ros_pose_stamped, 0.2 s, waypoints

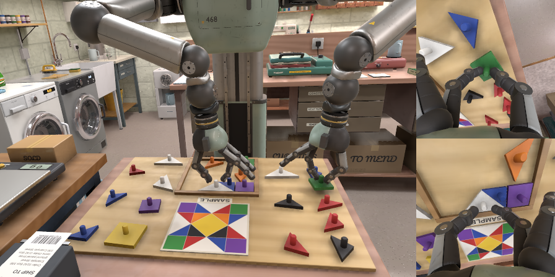R 432 -12 850, 0 10 -99, -1 99 10, 22, tips 0 -22 144, 23 97 134, 0 18 147, -23 96 134. L 409 262 852, -5 -10 -99, 46 88 -11, 9, tips 0 16 145, 23 -99 132, 0 -11 147, -23 -99 132. Base. Camera 1147 122 1243, -91 -19 -36, -18 98 -6
right_pose: {position: {x: 0.4323, y: -0.0120, z: 0.8500}, orientation: {x: 0.007, y: -0.999, z: -0.052, w: 0.002}}
right_gripper: {position: 0.0220}
right_thumb: {thumb_x: 0.0000, thumb_y: -0.0218, thumb_z: 0.1444}
right_index: {index_x: 0.0230, index_y: 0.0969, index_z: 0.1341}
right_middle: {middle_x: 0.0000, middle_y: 0.0179, middle_z: 0.1466}
right_ring: {ring_x: -0.0230, ring_y: 0.0964, ring_z: 0.1339}
left_pose: {position: {x: 0.4087, y: 0.2618, z: 0.8515}, orientation: {x: -0.238, y: -0.970, z: 0.053, w: 0.013}}
left_gripper: {position: 0.0092}
left_thumb: {thumb_x: 0.0000, thumb_y: 0.0159, thumb_z: 0.1448}
left_index: {index_x: 0.0230, index_y: -0.0992, index_z: 0.1321}
left_middle: {middle_x: 0.0000, middle_y: -0.0110, middle_z: 0.1471}
left_ring: {ring_x: -0.0230, ring_y: -0.0992, ring_z: 0.1316}
base: {forward: 0.0000, left: 0.0000, turn_left: 0.000}

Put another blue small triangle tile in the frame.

right_pose: {position: {x: 0.4376, y: -0.0186, z: 0.8658}, orientation: {x: 0.011, y: -0.999, z: -0.052, w: 0.002}}
right_gripper: {position: 0.0224}
right_thumb: {thumb_x: 0.0000, thumb_y: -0.0208, thumb_z: 0.1444}
right_index: {index_x: 0.0230, index_y: 0.1015, index_z: 0.1301}
right_middle: {middle_x: 0.0000, middle_y: 0.0193, middle_z: 0.1466}
right_ring: {ring_x: -0.0230, ring_y: 0.1019, ring_z: 0.1298}
left_pose: {position: {x: 0.4078, y: 0.2542, z: 0.8703}, orientation: {x: -0.240, y: -0.969, z: 0.052, w: 0.015}}
left_gripper: {position: 0.0000}
left_thumb: {thumb_x: 0.0000, thumb_y: 0.0143, thumb_z: 0.1444}
left_index: {index_x: 0.0230, index_y: -0.0956, index_z: 0.1347}
left_middle: {middle_x: 0.0000, middle_y: -0.0068, middle_z: 0.1456}
left_ring: {ring_x: -0.0230, ring_y: -0.0957, ring_z: 0.1348}
base: {forward: 0.0002, left: -0.0001, turn_left: 0.000}
